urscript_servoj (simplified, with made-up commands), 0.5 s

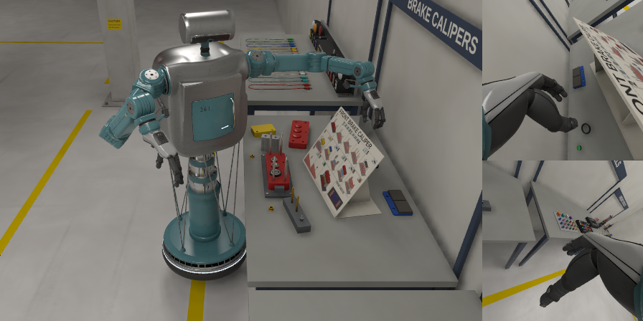R joints 73 47 -23 85 58 -96 4, 584 -387 317, 0 0 -100, 98 18 0, 96, tips 15 -12 123, 21 106 124, 4 106 125. L joints 68 81 -50 83 85 -63 -1, 516 545 228, 0 0 -100, -100 2 0, 51, tips 15 -14 124, 24 -80 126, 6 -80 125. Torso joints 299. Base. Camera 1670 -779 1074, -73 44 -53, 51 86 1
right: servoj([1.2718, 0.8221, -0.4045, 1.4792, 1.0100, -1.6816, 0.0741])
right: rq_move(0)
right: set_thumb([0.015, -0.012, 0.123])
right: set_index([0.021, 0.106, 0.124])
right: set_middle([0.004, 0.106, 0.125])
left: servoj([1.1816, 1.4109, -0.8716, 1.4488, 1.4835, -1.0953, -0.0174])
left: rq_move(121)
left: set_thumb([0.015, -0.014, 0.124])
left: set_index([0.024, -0.080, 0.126])
left: set_middle([0.006, -0.080, 0.125])
set_torso([0.299])
set_base([0.000, 0.000, 0.0000])

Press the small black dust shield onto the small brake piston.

left: servoj([0.9803, 1.2839, -0.9086, 1.1245, 1.6123, -0.8277, -0.3188])
left: set_index([0.024, -0.079, 0.126])
left: set_middle([0.006, -0.080, 0.126])
